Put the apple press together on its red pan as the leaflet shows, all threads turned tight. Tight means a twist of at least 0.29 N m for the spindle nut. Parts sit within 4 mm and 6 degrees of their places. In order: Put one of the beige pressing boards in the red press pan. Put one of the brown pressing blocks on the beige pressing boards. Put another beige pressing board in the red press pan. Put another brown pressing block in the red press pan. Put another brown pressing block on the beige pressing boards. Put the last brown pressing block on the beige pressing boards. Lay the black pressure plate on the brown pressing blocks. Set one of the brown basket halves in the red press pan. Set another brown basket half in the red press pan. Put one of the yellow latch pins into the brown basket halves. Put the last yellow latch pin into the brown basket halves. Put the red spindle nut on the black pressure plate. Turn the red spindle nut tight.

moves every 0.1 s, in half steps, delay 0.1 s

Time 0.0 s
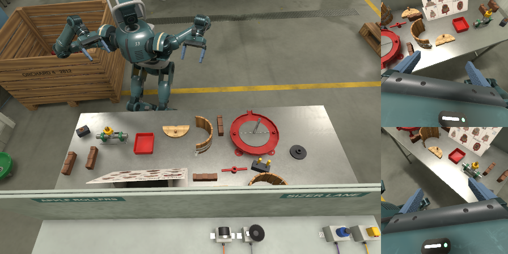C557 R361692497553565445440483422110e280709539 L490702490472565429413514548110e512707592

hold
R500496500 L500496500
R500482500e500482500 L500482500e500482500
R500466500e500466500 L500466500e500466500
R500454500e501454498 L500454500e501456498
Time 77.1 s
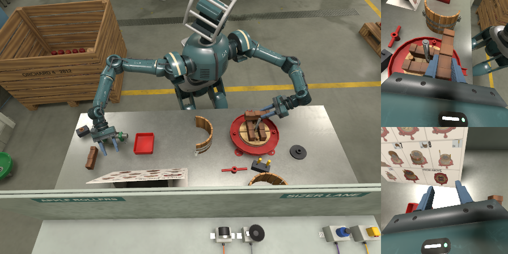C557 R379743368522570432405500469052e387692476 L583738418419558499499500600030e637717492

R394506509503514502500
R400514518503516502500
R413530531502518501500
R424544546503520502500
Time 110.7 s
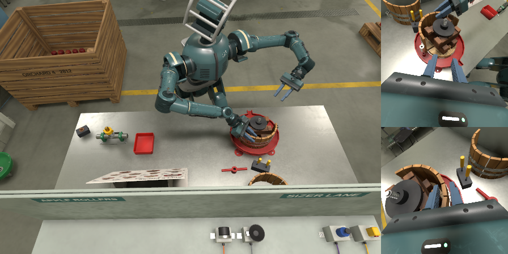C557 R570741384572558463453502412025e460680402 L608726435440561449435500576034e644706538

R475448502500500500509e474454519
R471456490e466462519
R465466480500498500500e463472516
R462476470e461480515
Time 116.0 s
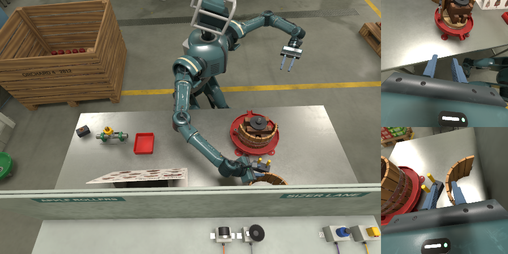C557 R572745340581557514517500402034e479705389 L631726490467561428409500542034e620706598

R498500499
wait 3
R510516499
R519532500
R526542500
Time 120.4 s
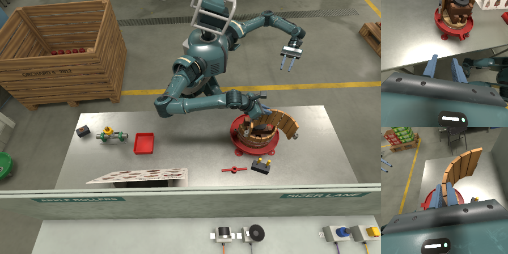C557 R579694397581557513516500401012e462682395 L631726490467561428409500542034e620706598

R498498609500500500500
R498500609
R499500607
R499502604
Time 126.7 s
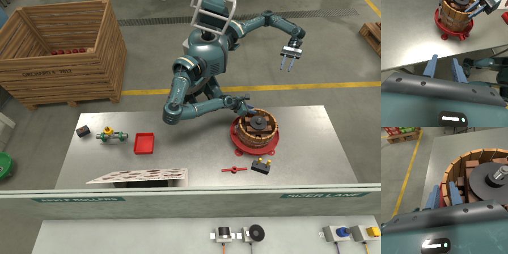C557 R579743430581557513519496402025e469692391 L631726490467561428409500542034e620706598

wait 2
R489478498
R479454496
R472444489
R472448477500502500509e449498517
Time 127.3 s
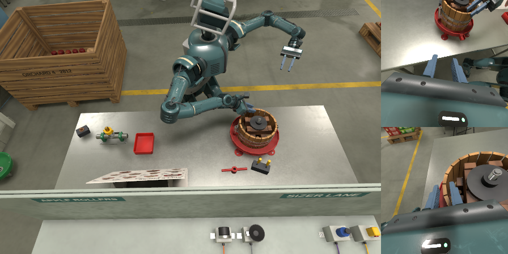C557 R575737429581557513519496402025e463688393 L631726490467561428409500542034e620706598

R471456457
R467464440500504500500
R464464424500504500500
R461464413502504501500
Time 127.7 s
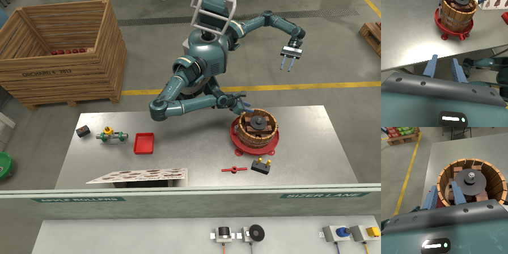C557 R569727419582557511516496401034e449693397 L631726490467561428409500542034e620706598

R465470408502506501500
R473484406500508500500
R488506404500512500500
R504526402502516501500
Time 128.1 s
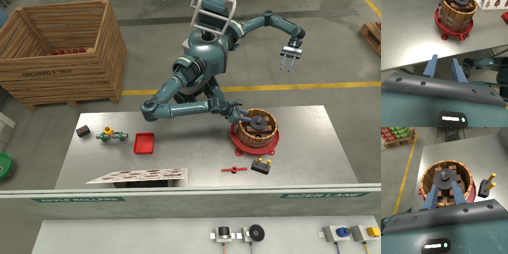C557 R562722399582557507511497401034e442698400 L631726490467561428409500542034e620706598

R517542401502516501500
R521550402502518501500
R522552404502518501500e535486482
R520548410503518499500e537484484
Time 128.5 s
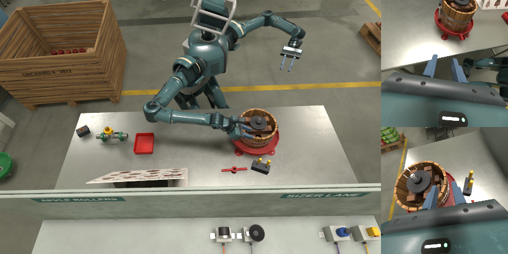C557 R565731377582557498498499400034e449696397 L631726490467561428409500542034e620706598

R519540424501514498500
R513534439500512500500
R510522459500508500500
R506512476500506500500
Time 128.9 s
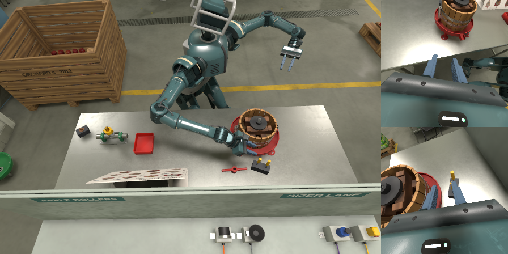C557 R568740362581557491489500401034e456695394 L631726490467561428409500542034e620706598

R503506488
hold
hold
hold
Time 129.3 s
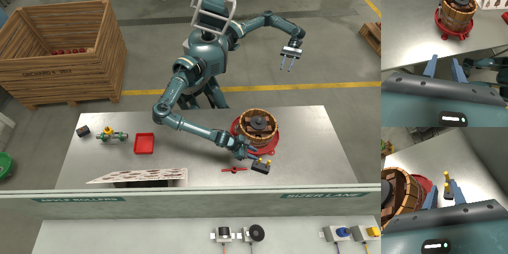C557 R569741360581557489487500401034e456695394 L631726490467561428409500542034e620706598

hold
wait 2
R510512499
R521526497
R528538494
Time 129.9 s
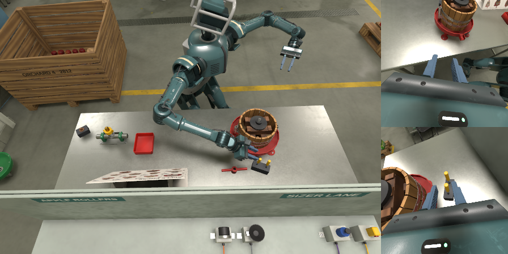C557 R571744359581557489487500401034e459695393 L631726490467561428409500542034e620706598

R529540495
R525534498
R519524496
R511514498
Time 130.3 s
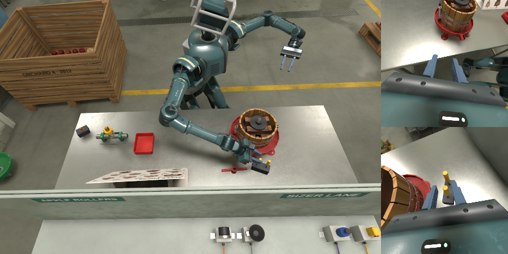C557 R577751358581557489487500401034e466697391 L631726490467561428409500542034e620706598

hold
hold
R500500500500500500466
R500500500
hold
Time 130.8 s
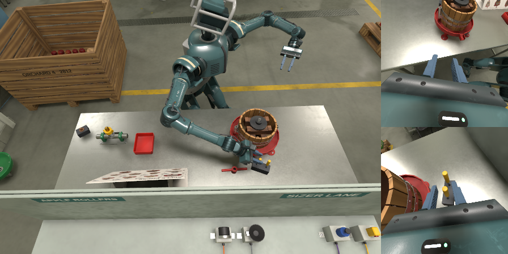C557 R577752358581557489487500401029e466697391 L631726490467561428409500542034e620706598

hold
hold
hold
R498500499
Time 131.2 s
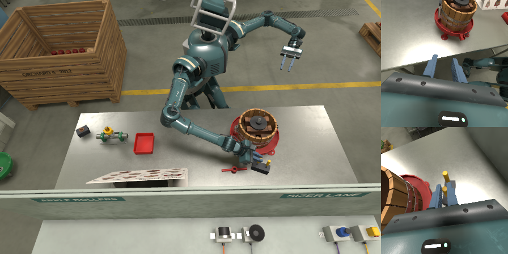C557 R577752359581557489487500401012e466697391 L631726490467561428409500542034e620706598

hold
hold
hold
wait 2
R499500497
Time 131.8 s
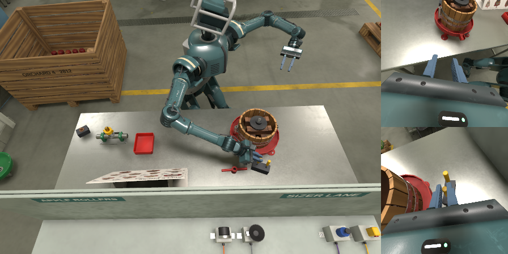C557 R577752359581557490487500401012e466697391 L631726490467561428409500542034e620706598

hold
hold
hold
R498482499
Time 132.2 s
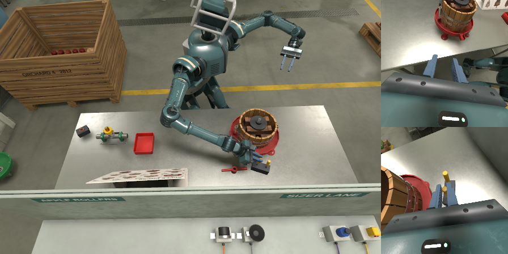C557 R577752358581557489487500401012e466697391 L631726490467561428409500542034e620706598

R499464497
R501448498
R501442498
R500450500
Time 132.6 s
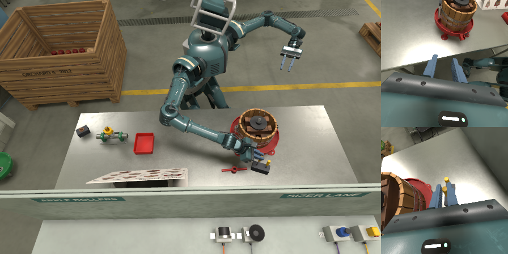C557 R577741358581557489487500401012e465694391 L631726490467561428409500542034e620706598

R500464500e498480503
R500482500e499488502
hold
hold
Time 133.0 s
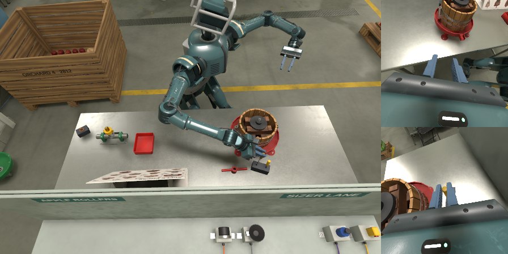C557 R577737358581557489487500401012e464692392 L631726490467561428409500542034e620706598

hold
hold
B502502495
B505506488
B509511479
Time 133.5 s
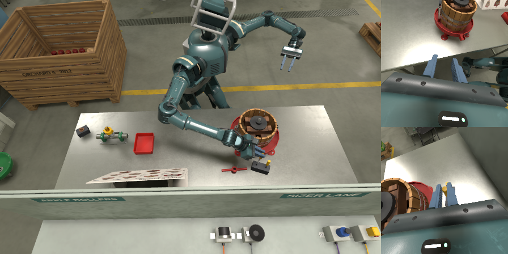C557 R576737357581557488485500401012e463692393 L631726488466561429410500543034e623706596

B513516470
B517520462
B520523455
B523526449
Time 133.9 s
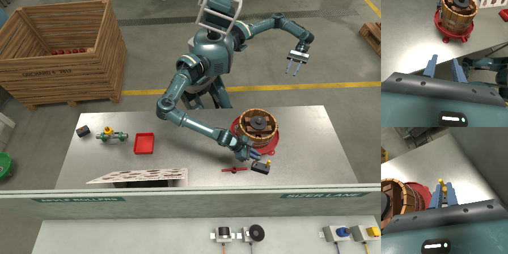C557 R568737352579557479475500403012e461692400 L638726476458561433415500553034e642706585

B526529443
B528531438
B529533434
B531534431
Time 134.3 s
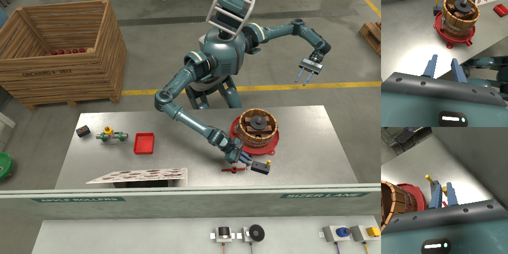C557 R555737347574557465457500410012e457692413 L646726455447561442426500568034e670706561

B532535430
R501500498 B532535429
B532535430
B531534431
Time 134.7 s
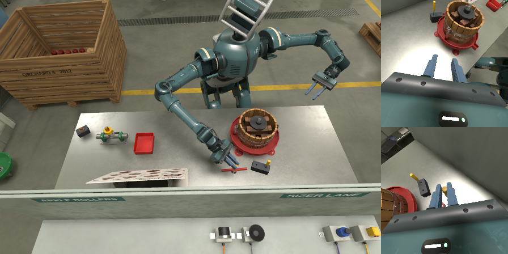C557 R537737343565557450439500421012e457692429 L650726430435561455443500582034e696706528

B529533435
B528531438
B526529443
B523526448
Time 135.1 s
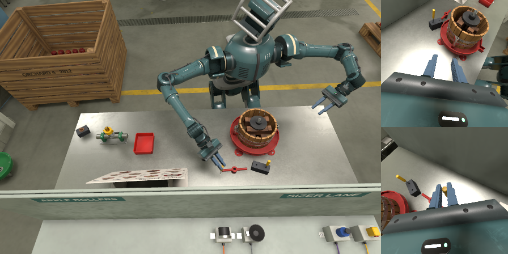C557 R522737343554557438425500434012e459692442 L649726406428561468459500591034e713706495

B519522455
B516519463
B513515471
B509511479
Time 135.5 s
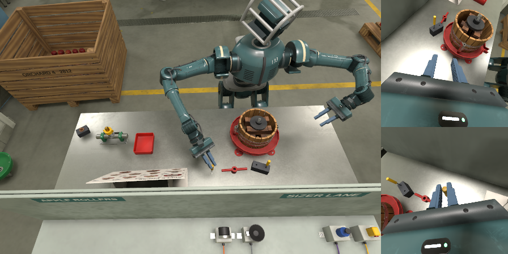C557 R513737344546557432418500443012e462692450 L646726392425561476470500595034e720706472

B505506488
hold
hold
R512492518500492500500 L480506487 B500500500
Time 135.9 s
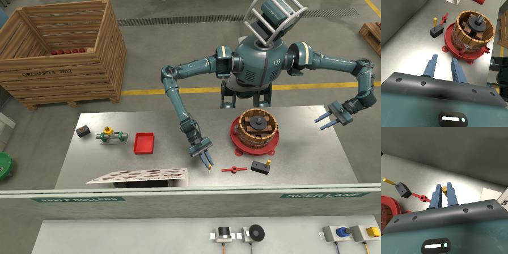C557 R511737344545557432416500445012e463692452 L645726390424561478472500596034e721706468

R527482539500482500500 L456512472499502502500
R539474557500474500500 L434518455
R548468569500468500500 L421522446501502503500
R553464575498464499500 L411524442
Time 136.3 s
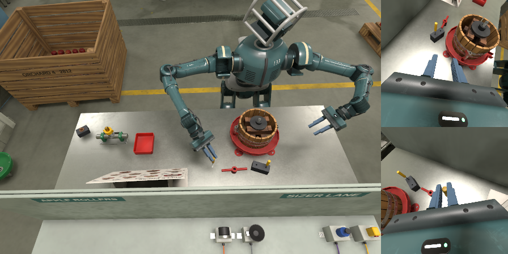C557 R519731356556557440427500431012e460693458 L632730381423560479474500597034e716709455

R554462578498462499500 L410524441499502502500
R555462581500462500500 L410524441498504503500
R555462581500462500500 L411524442e439510425
R553462580498462499500 L415524444499502502500
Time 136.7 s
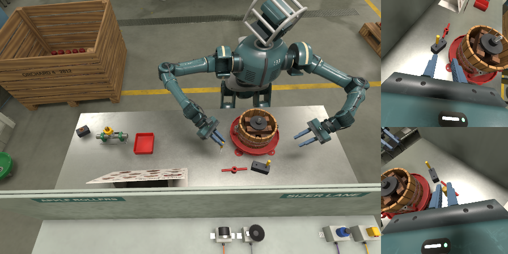C557 R530723373570557457449499414012e458694463 L612736369421559481476500597034e703713437

R553462580498462499500 L419520445498502503500
R552464582500462500500e501492503 L431518452
R552464582500462500500e501488503 L446516462499500502500
R550464578501464498500e502490497 L464510474
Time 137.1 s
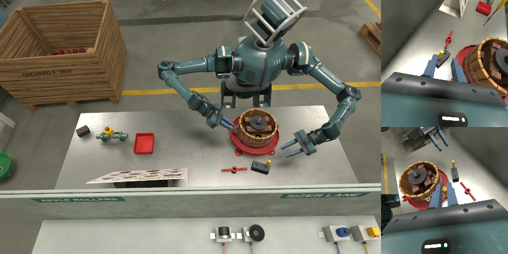C557 R542715390580556478475498403012e457693465 L597739359420558482478500598034e690715425

R544468572501466498500e502488497 L478506486
R537472560500472500500e503488495 L490502493500500500500
R530478549498478499500
R521484533500484500500 L501500498
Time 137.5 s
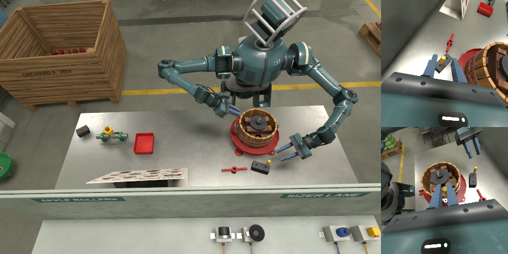C557 R550709404583556495496497400012e458691464 L594741357420558482478500598034e687716423

R513490520501490498500
R505496510
hold
R498500499500500500500
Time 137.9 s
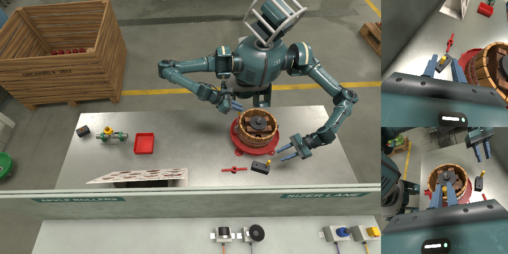C557 R552708407583556499500498400012e458691463 L594740357420558482478500598034e687716423

hold
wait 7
R503500499
hold
R502500501
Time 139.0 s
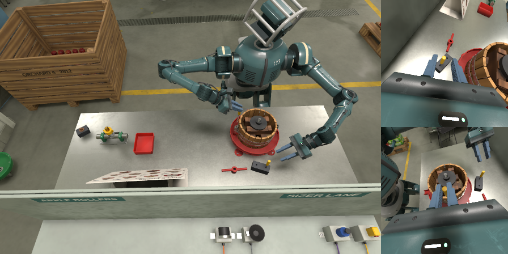C557 R552708406583556499500498400012e458691463 L594740357420558482478500598034e687716423

hold
hold
R500514500 L489516498
R500530500 L476532496
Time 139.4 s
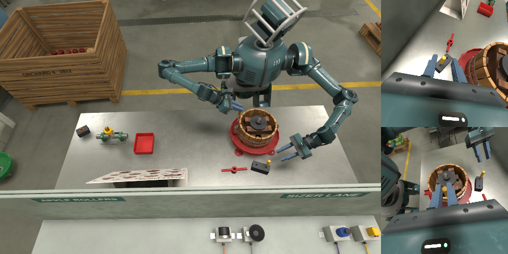C557 R552709407583556499500498400012e458691463 L593742356420558482478500598034e687716423

R501540498 L467544495501502503500
R499540497 L466546494
R500532500 L470542495
R499524502 L476532496500500500466
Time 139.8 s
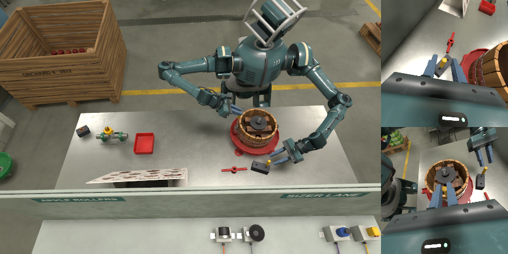C557 R552717406583556499500498400012e458694463 L586751355419557483479500598034e681722421

R499520502499500502500 L487518498
R500520500
R501516498
R500512500
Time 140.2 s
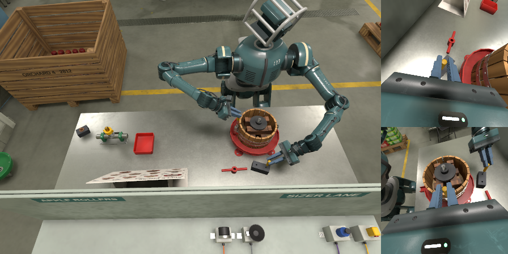C557 R552721407583556499501498400012e458695463 L585753355419557483479500598013e680723421

hold
R500502500
hold
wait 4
R500518500 L499478502e504480498
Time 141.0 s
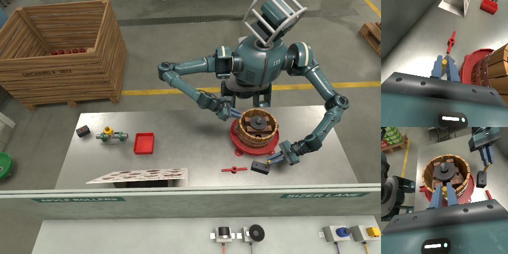C557 R552722406583556499500498400012e458695463 L585753355419557483479500598012e680723421

R500534500 L499458502
R500542500 L501444503
R500544500 L499440504
R500544500 L502448511
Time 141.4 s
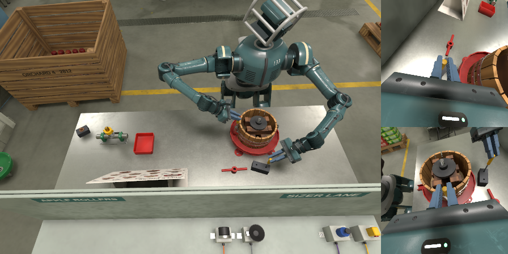C557 R552729406583556499501498400012e457697463 L585744355420557483479500598012e681716420

R498540499 L508460517500502500500
R498530499 L514468530500504500500
R500518500 L519470544500506500500
R500508500 L525468557498506499500
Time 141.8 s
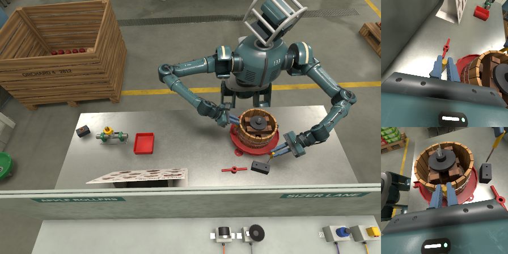C557 R552737406583556499501498400012e457698463 L587736361419557484481500598012e686713422

L527464561500506500500
L524470551500506500500
L516480537500506500500
L507490519
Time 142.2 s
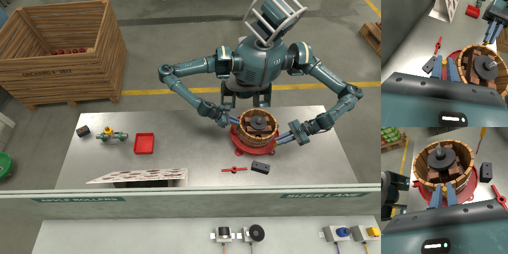C557 R552737406583556499501498400012e457698463 L592729372419557487485500599012e694711427

hold
hold
hold
R500500500500500500518 L516490513501504498500e510488507
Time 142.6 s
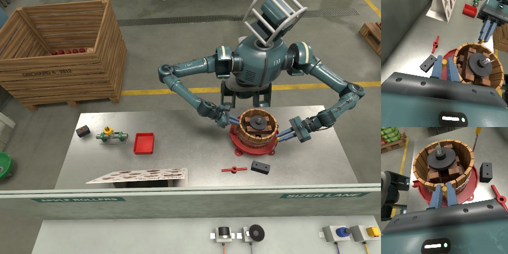C557 R552737406583556499501498400012e457698463 L592728374419557488486500599012e694711428

L532480528503510499500
L544468543502512501500
L545462556502514501500
L537458567503512499500
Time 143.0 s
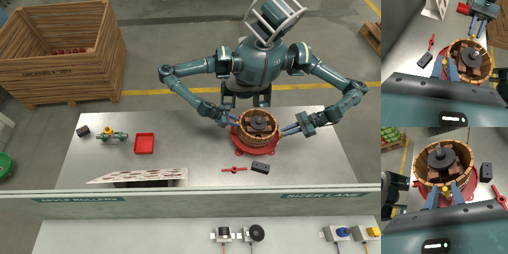C557 R552737406583556499501498400030e457698463 L601721382418557496494499600012e701709433

R497498501 L527458575503508499500
R490478501 L517460576500506500500
R481456500 L511464571500504500500
R478450490501500506500e498484506 L506470561
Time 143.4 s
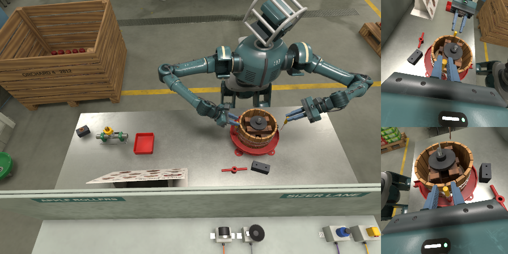C557 R550733406583556499500498400030e457698465 L605713398418557500498498600012e708706441

R478458479500500512524e507472490 L504476548500502500500
R488480464500500519500e515470467 L504484531e510488514
R497504450501500527500 L501490520
R502526442501498532500
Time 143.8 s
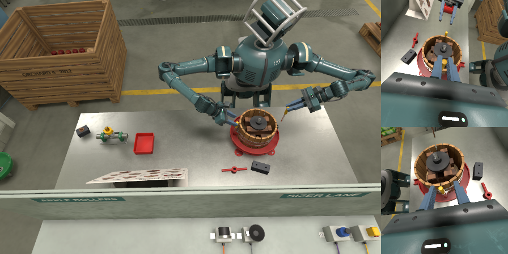C557 R547728399574567499501498400053e460692458 L606708406418557500499498600012e710703445

R500540438500498533500
R499554435500498536500 L500500500
R499562432499500538500
R499568432499500538500
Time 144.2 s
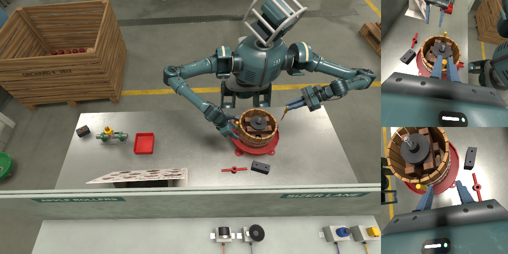C557 R547739385554584501503499400054e470686442 L606708406418557500499498600012e710703445

R498568430499498538500e569478428
R498568430498498539500
R498566430498498539500
R498566434498498537500
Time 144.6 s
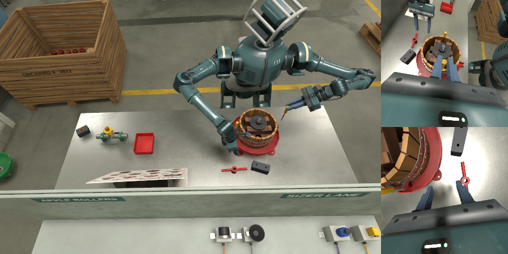C557 R546753370527596501504500400054e486683426 L606708406418557500499498600012e710703445

R497562436499498535500
R497552446498500529500
R498542456498500525500
R498528470498498518500
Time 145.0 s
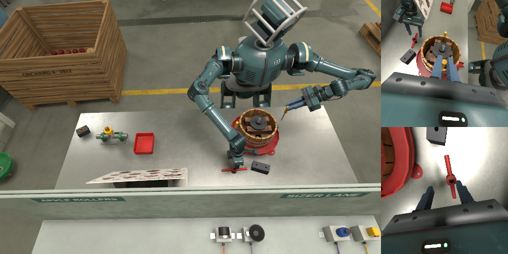C557 R546765358505600501505501400054e503687416 L606708406418557500499498600012e710703445

R499516483498498511500
R498508492
hold
hold
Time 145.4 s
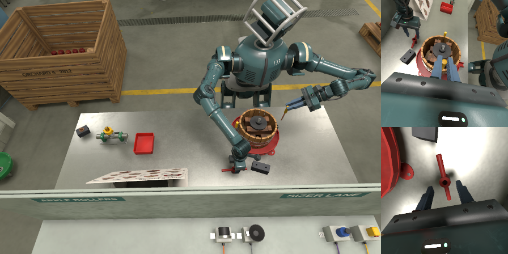C557 R546767355500600500506500400054e506688414 L606708406418557500499498600012e710703445

hold
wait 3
R500514500 L498516499502500501500
R500530500 L497532498
R498542499500502500500 L499540497501500503500
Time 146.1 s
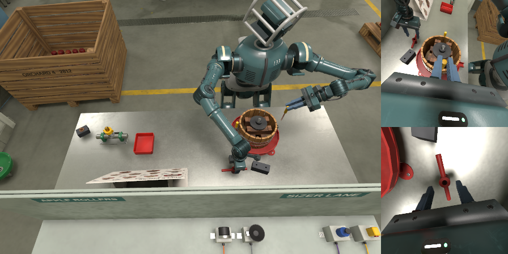C557 R546769355500600500506500400054e506690414 L606711406417556501499497600012e711704445

R498546499 L500538500
R500540500 L500530500
R500530500500500500460 L500524500
R500516500500500500460 L500522500
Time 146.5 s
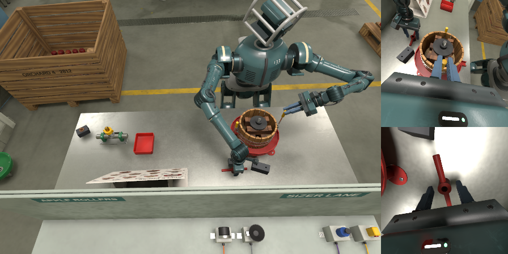C557 R545778355500600500505500400054e507695413 L605718406417556501499497600012e712707447

R500506500500500500460 L500520500
R500500500500500500460 L500516500
R500500500500500500463 L500512500
hold
